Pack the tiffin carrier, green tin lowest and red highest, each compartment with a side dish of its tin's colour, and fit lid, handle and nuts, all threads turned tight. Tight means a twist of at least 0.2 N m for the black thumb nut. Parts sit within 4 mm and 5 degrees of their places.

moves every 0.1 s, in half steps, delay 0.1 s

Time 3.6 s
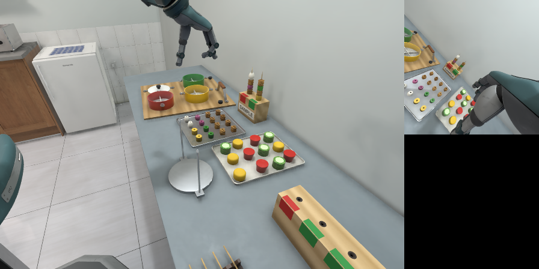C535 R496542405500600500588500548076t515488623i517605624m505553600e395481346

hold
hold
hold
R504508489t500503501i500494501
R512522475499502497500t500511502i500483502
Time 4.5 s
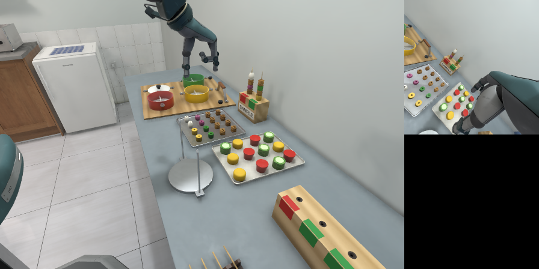C535 R500549397501600499590499545050t515500625i515588625m506544575e396481344

R537566420496510494500t500512500i500488500
R537566420498510495500t500510500i500488500
R537568420495510496500t500510500i500495500
R535568419495508496500t500509500i500495500
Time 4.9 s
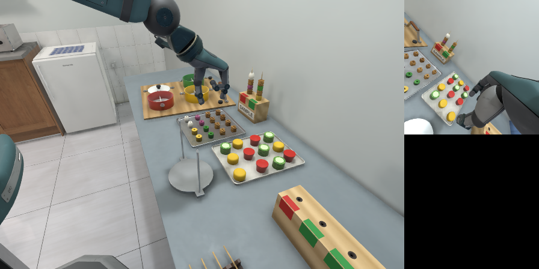C535 R507563381505600497592497539030t515514625i515573625m506544575e400482341

R535566419495508496500t500510500i500497500
R535566419495510496500t500503499i500493499m500500499
R537566418496510494500t501515496i502481495m500500497
R537568418496508494500t500505499i500496499m500500499
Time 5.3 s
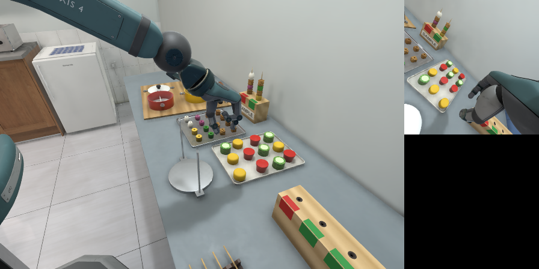C535 R514577364507600493594496533017t515524625i515568625m506544574e408486338

R534566421495508496500t501515497i502489497m500500498
R533564425495508496500t499495502i498510503m500500502
R530556432495506496500
R523544445497506497500t499492502i498510502
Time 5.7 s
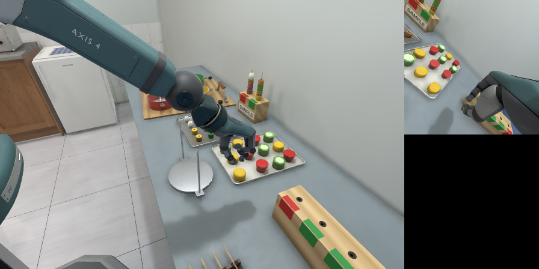C535 R521591348509599489596494527001t516534622i517557623m506544572e416492334

R515530461
R509518476498502499500
R505508487i500501500
hold
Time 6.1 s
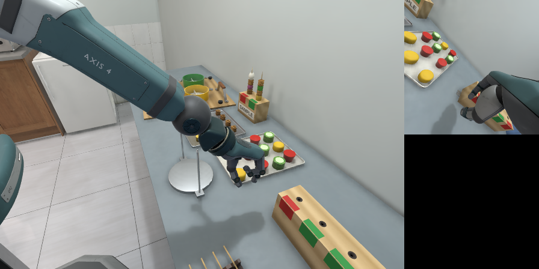C535 R525598340510599487597493524013t515527624i515567625m506544574e421497331

hold
hold
hold
B500500502
B500500508
